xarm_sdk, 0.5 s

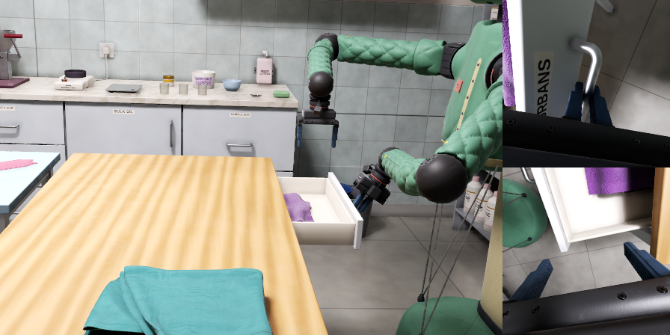R 616 -97 881, 0 0 -100, 100 1 0, 110. L 513 103 702, 52 0 -85, -85 1 -52, 12. Base. Camera 996 1898 1375, -7 -96 -28, -100 6 4
right.set_servo_cartesian([616.2, -96.8, 881.2, 180.0, -0.1, 90.4])
right.set_gripper_position(850)
left.set_servo_cartesian([512.7, 103.0, 702.4, -148.7, 0.0, -90.5])
left.set_gripper_position(91)
base.move(0.0, 0.0, 0.0)

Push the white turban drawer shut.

left.set_servo_cartesian([566.9, 102.3, 702.9, -142.7, 0.1, -91.1])
left.set_gripper_position(0)
